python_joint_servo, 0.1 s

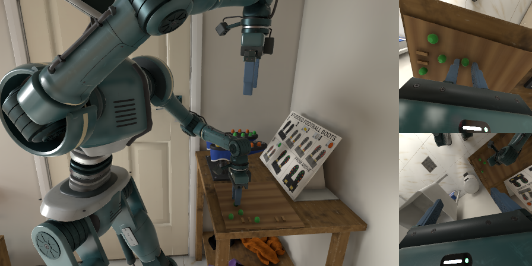R joints 129 2 -97 71 128 -97 69, 413 52 487, 0 0 -100, 0 100 0, 110. L joints 19 46 -40 109 47 -92 64, 375 257 35, 0 0 -100, -39 92 0, 28. Torso joints 438. Base. Camera 475 -613 583, -26 91 -32, 96 28 2
right.servo_j([2.246, 0.032, -1.699, 1.244, 2.242, -1.696, 1.210])
right.gripper.move(0.110)
left.servo_j([0.333, 0.805, -0.698, 1.897, 0.824, -1.599, 1.113])
left.gripper.move(0.028)
torso.move(0.438)
base.move(0.000, 0.000, 0.000)

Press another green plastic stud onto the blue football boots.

left.servo_j([0.325, 0.798, -0.706, 1.877, 0.810, -1.577, 1.106])
